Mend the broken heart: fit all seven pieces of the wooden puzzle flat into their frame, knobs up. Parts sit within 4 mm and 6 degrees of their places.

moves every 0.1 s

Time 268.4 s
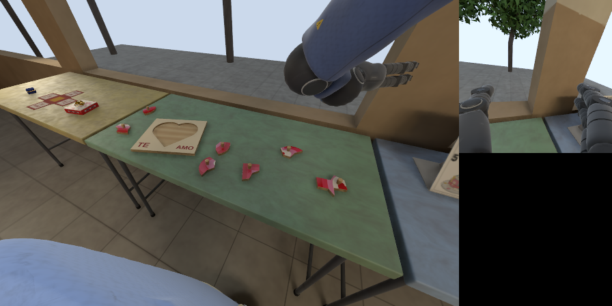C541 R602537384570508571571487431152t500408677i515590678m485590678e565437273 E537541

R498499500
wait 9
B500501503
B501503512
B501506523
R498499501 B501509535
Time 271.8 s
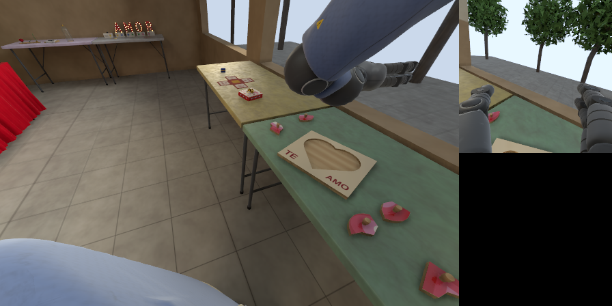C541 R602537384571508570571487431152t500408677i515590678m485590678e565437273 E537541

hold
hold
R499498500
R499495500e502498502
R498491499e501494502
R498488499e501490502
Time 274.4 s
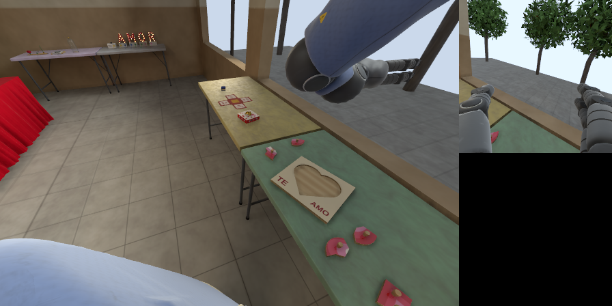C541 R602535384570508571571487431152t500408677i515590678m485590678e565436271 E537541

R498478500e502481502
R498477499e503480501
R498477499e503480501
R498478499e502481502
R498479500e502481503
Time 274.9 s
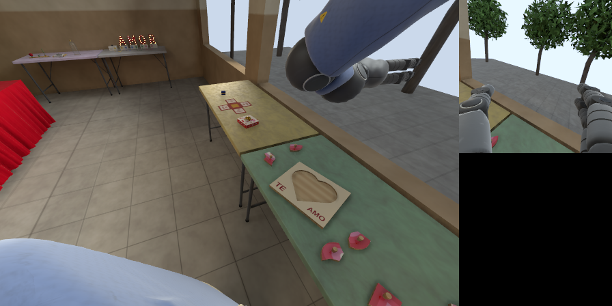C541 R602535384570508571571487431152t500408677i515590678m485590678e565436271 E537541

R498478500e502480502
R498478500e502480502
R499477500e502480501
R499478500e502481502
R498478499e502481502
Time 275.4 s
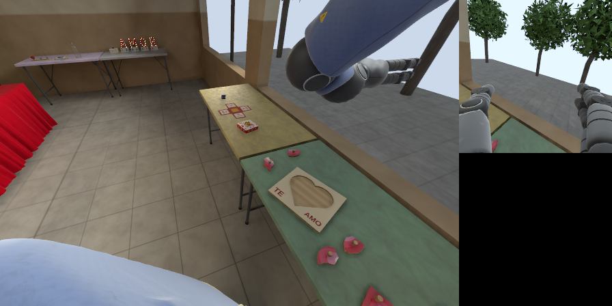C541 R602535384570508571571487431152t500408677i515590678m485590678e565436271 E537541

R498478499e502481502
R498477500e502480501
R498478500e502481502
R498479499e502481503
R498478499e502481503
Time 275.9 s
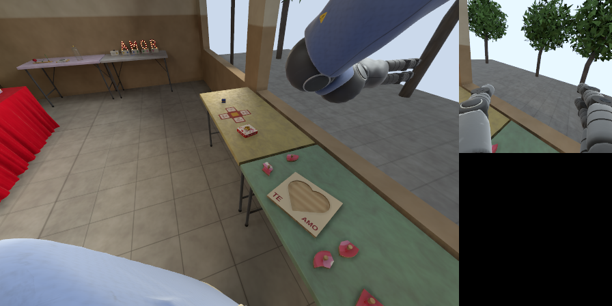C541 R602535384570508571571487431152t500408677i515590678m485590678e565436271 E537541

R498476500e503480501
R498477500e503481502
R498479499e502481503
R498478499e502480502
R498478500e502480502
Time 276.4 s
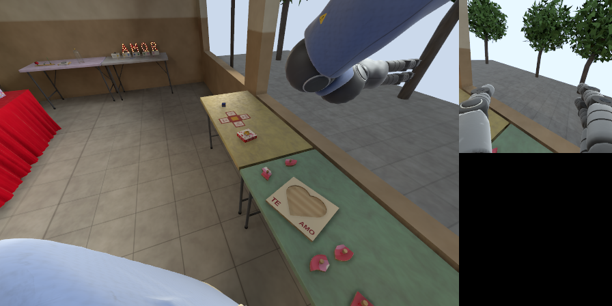C541 R602535384570508571571487431152t500408677i515590678m485590678e565436271 E537541

R498479500e501481504
R498483500e500483507
R497486500e501487506
R497490500e502492503
R498493499e502496501
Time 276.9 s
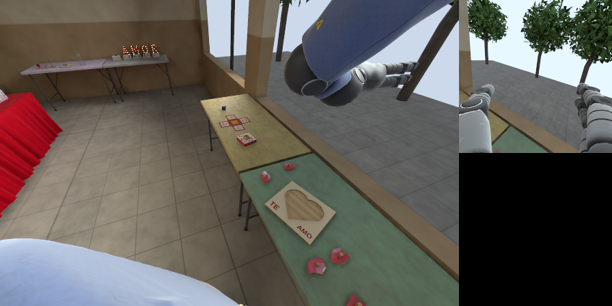C541 R601537384570508571571487431152t500408677i515590678m485590678e565437273 E537541

hold
hold
hold
hold
E492501
E469506
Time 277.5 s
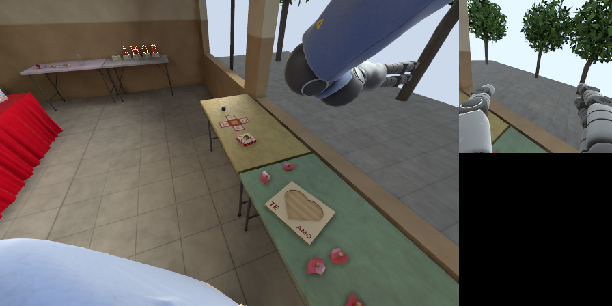C541 R601537384570508571571487431152t500408677i515590678m485590678e564437273 E537541

E436512
E403518
E380522
E372523
E381522
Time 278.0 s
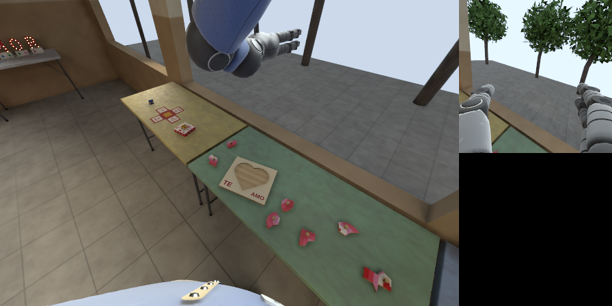C546 R518535415529508595595487472152t500408677i515590678m485590678e537435300 E510546

E405517
E441511
hold
hold
hold
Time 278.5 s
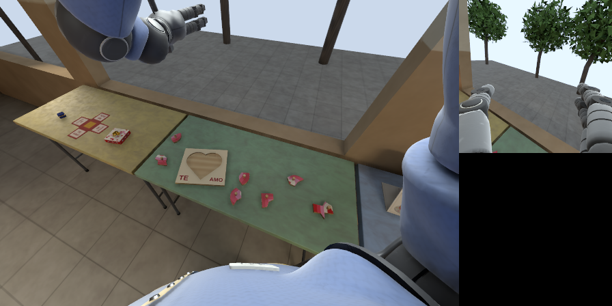C550 R456534412496508600599487504152t500408677i515590678m485590678e512434309 E490550

hold
hold
hold
R502503498499500504500t500504500i500496500m500496500
R507509497499499510500t500512500i500488500m500488500
R516518495497498519500
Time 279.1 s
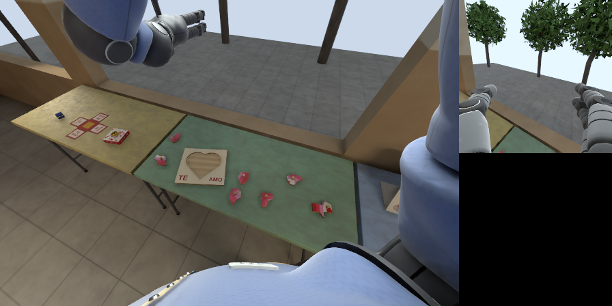C550 R458537412494509599600498506144t500416677i515582679m485582679e513434311 E490550

R524525494495498528500t500510499i500489499m500489499
R530529493494499534500t500508499i500490499m500490499e522508525
R533532493493499536500t500507500i500489500m500489500e523510526
R533532493492499536500t500506500i500488500m500488500e527511529
R532533492491499537500t500506500i500487500m500487500e530514531
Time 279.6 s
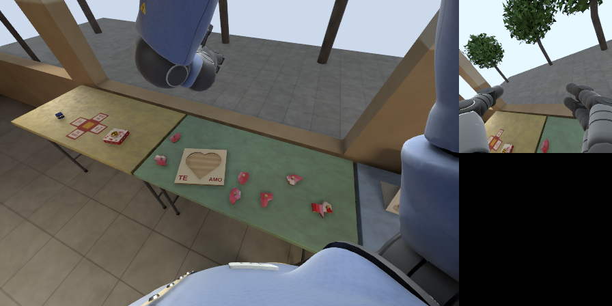C550 R474554409484514598581558504116t500428677i515566678m485566678e525439323 E490550

R531533493490500537500t500507500i500488500m500488500e532516532
R531534493489501536500t500508500i500488500m500488500
R531533493488501536500t500509500i500488500m500488500
R530533492488501534500t500509500i500488500m500488500e549523534
R524526493490502527500t500509500i500488500m500488500e544521527
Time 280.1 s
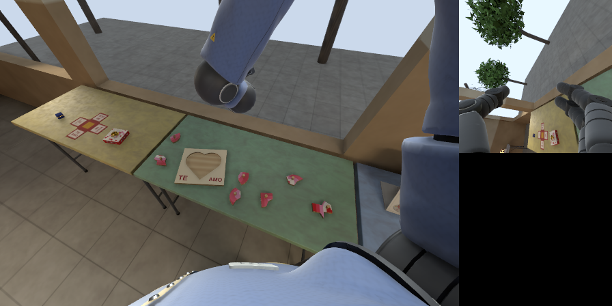C550 R490572405474520595529595487086t500440677i515548678m485548678e543448339 E490550

R516518494493502519500t500510500i500488500m500488500e540516520
R511514494494501515500t500510500i500488500m500488500e536509511
R511514494494501514500t500510500i500488500m500488500e541508509
R510513493494501513500t500512500i500488500m500488500e558515513
R508511494495501510500t500512500i500488500m500488500
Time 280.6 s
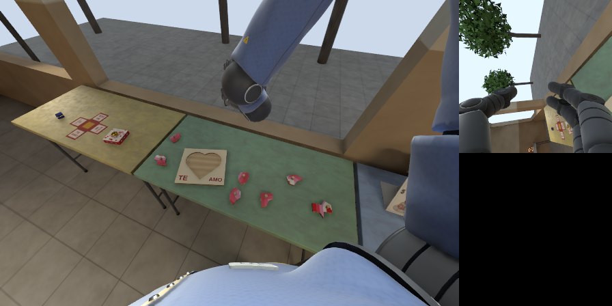C550 R498580404471523593501597476053t500455677i515531678m485531678e560453345 E490550

R506508495497500507500t500512500i500494500m500494500
R503507494497500506500t500512500i500495500m500495500
R502507493497500506500t500512500i500496500m500496500e570532511
R501505493497500506500t500512500e578539510
R501506493497500506500t500504499i500495499m500495499e584548509
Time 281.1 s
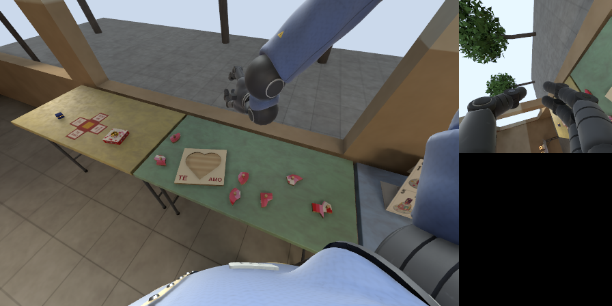C550 R501584404469524592489595471027t500473677i515523678m485523678e588465349 E490550

R501506492497500506500t500502500i500499500m500499500e585556507
R500505492497500507500t500504499i500497499m500497499e585564503
R498504492497500507500t500512497i500493498m500493498e583571499
R499502493497500506500t500501500i500501500m500501500e580578495
R500502493497500507500t500499501i500503501m500503501e578583489
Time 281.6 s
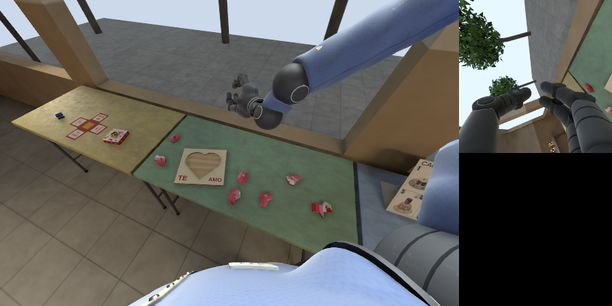C550 R504589402468526591478591466017t500479675i515519677m485519677e623493351 E490550

R502504493496500509500e574586483
R505504494495500511500e566582479
R505503495495500511500e555573477
R505504495495500511500e545562477
R506505496495500511500e537551476
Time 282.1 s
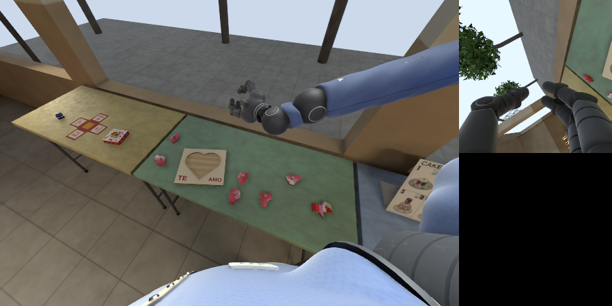C550 R508595400465528589460582459024t500476677i515522678m485522678e649525344 E490550

R511512496493501516500e537547473
R520522494488503524500e541550462
R527529493484504531500e545545454
R530533491482505533500e540534451
R528532491481505531500e536526450
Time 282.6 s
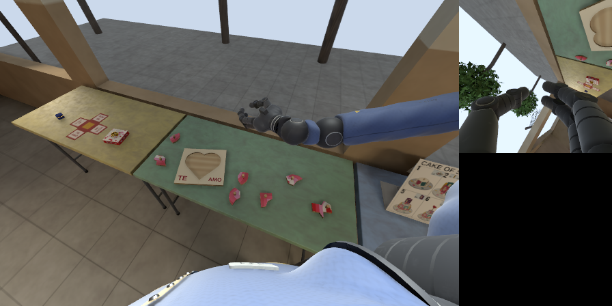C550 R520609397458532585425540447024t500476677i515522678m485522678e667546326 E490550

R526532491481505529500
R525532492481506528500
R526532492480507528500
R523527493482506524500
R513514495490503513500
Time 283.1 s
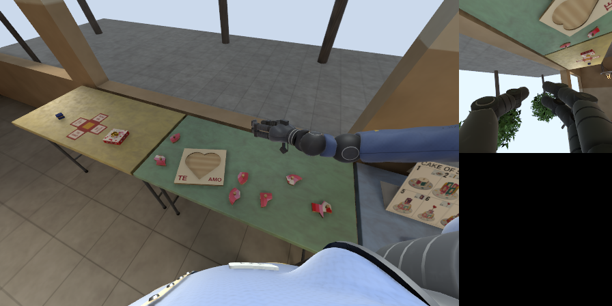C550 R533624394450537579413483453024t500476677i515522678m485522678e679554306 E490550

R503503497
hold
hold
hold
hold
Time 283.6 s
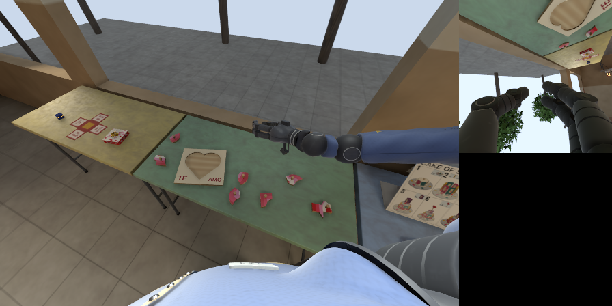C550 R533625394450537578414482453024t500476677i515522678m485522678e680554304 E490550

R498497498
R498497497
R498498498
hold
hold
hold
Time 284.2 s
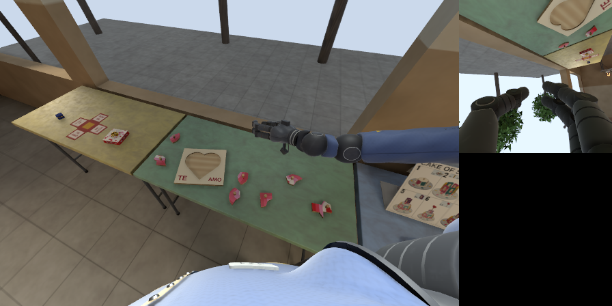C550 R533624393450537578414483453024t500476677i515522678m485522678e680554304 E490550

R511512495490504511500
R523525492481507522500
R530531491477509527500
R530531491476510527500
R528531492476510526500
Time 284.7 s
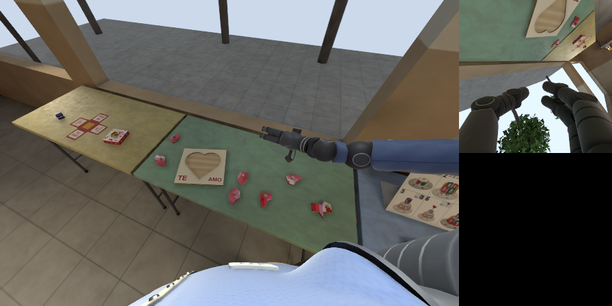C550 R544637390445542573423441476024t500476677i515522678m485522678e685556290 E490550

R527531493476510524500
R527530493475511524500
R529529493474511523500
R530529493474512522500
R529530493474512522500
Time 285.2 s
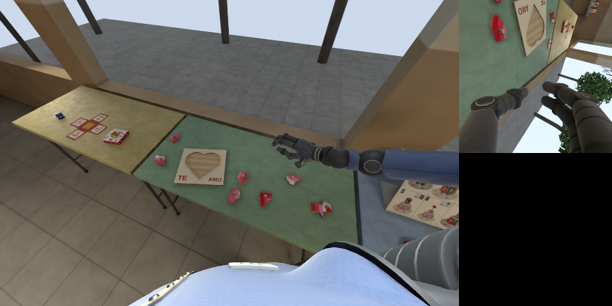C550 R559654387440547564457413524024t500476677i515522678m485522678e689557277 E490550

R528530493474513521500
R529529494474513520500
R529529494473513520500
R529529495473514519500
R529530495473514518500
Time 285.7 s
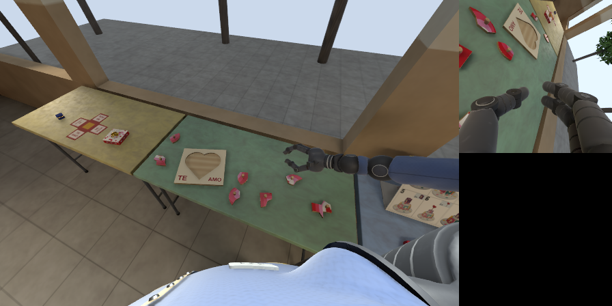C550 R575670384435552555501428569024t500476677i515522678m485522678e690558273 E490550

R528530495474514516500
R525530496477513513500
R520530496481511511500
R514529497486508508500
R509528498490505505500
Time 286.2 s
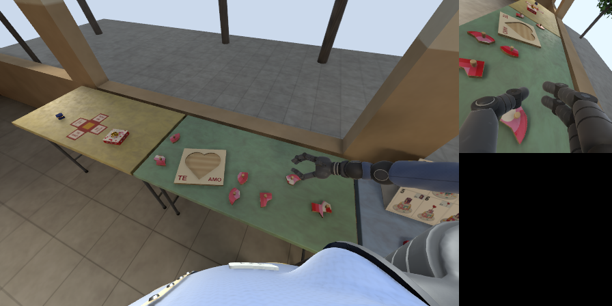C550 R587687381433557548531463587024t500476677i515522678m485522678e689559277 E490550

R505523499495503502500
R501518498
R500511498
R499507499500500500500
R499502500
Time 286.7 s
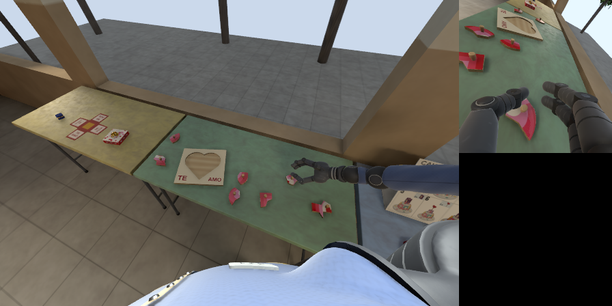C550 R589697381433557547534468588024t500476677i515522678m485522678e687561283 E490550

hold
hold
hold
R501506496
R502515493
R502522493e496512509
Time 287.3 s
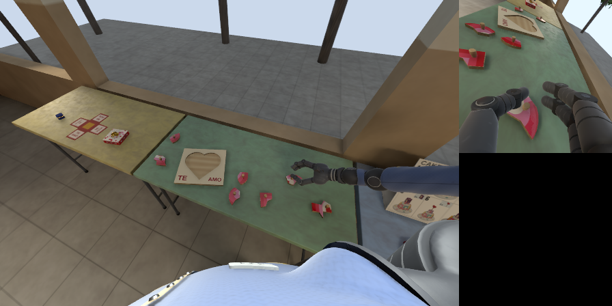C550 R590700380433557547534468588024t500476677i515522678m485522678e687562285 E490550

R501523496e495515511
R500522496e495516510
R499516498t500504500i500496500m500496500e496511509
R500508499t500505500i500495500m500495500e496506509
R499504499t500505500i500495500m500495500e498502506
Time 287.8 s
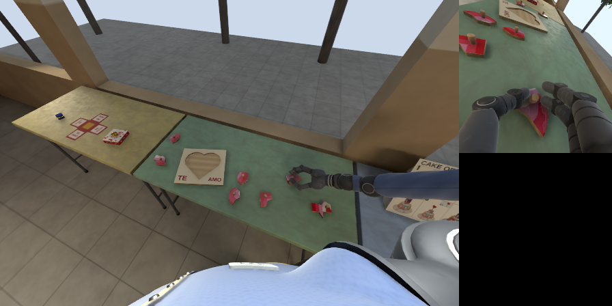C550 R590710379432557547534468588019t500479677i515520678m485520678e684568289 E490550

R500501499500500499500t500505500i500495500m500495500
Rt500505500i500495500m500495500
Rt500505500i500495500m500495500
R499498499t500501500i500495500m500499500
Ri500495500
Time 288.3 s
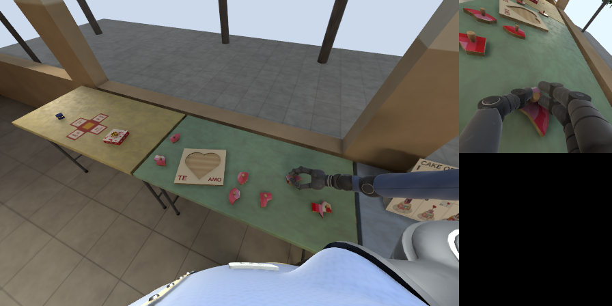C550 R590711379433558547534468588008t500484677i515513678m485516679e684568290 E490550

Rt500499499i500495500
Rt500502499i500499500m500498499
Rt500506498i500498498m500495498
Rt500509497i500497498m500493498
Rt500510496i500495497m500492497
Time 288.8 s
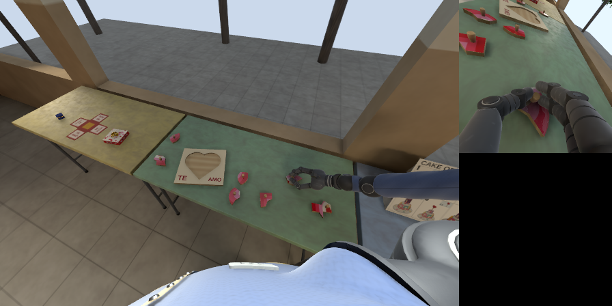C550 R590711379433558547534468588004t500485676i515508677m485516678e684568290 E490550

R499495499t500508497m500491497
R499491499i500498499
R499484499
R499478499
R499474499
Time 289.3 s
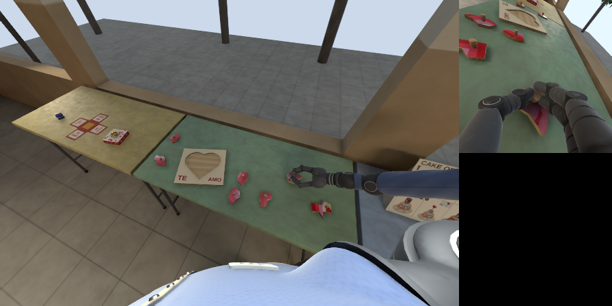C550 R590705379433558547534468588001t500487676i515505675m485516679e686565286 E490550

R500475498
R499480499
R499487500
R499493500
hold
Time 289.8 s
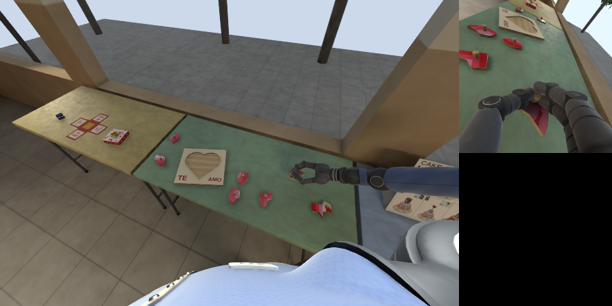C550 R590697379433558547534468588001t500487676i515505675m485516679e688562280 E490550

hold
R499499498
R498499498t500505498
R494498500500499500500i500501501m500492497
R487498503500498500500t500504499
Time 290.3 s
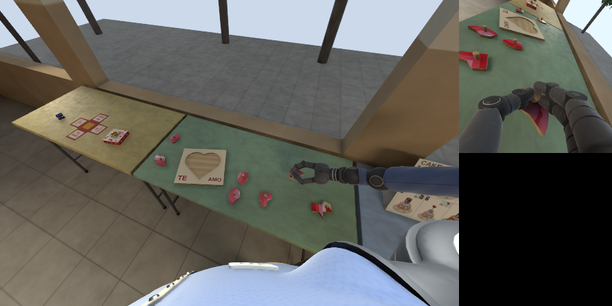C550 R589697379432558546533468589002t500487676i515506676m485516679e688562281 E490550

R474499508501496500500
R463499511501495500500t500503499i500501500
R455498514501494499500
R451498514500493499500i500501500e485512537
R449498514500492500500e483512539
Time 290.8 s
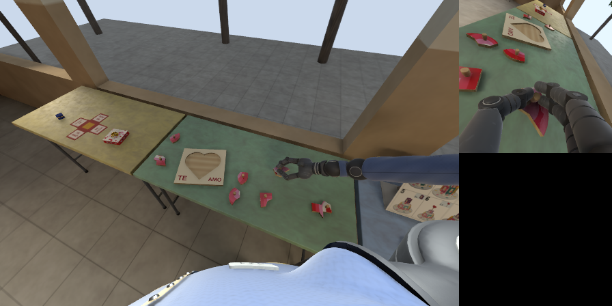C550 R567697386428558539523467592003t500486676i515507676m485516678e683567295 E490550

R449497515501492500500e481511540
R450498515501492499500e480511539
R449498515501492499500e478510540
R449498514501493500500e476512539
R449498514501493500500e474511539
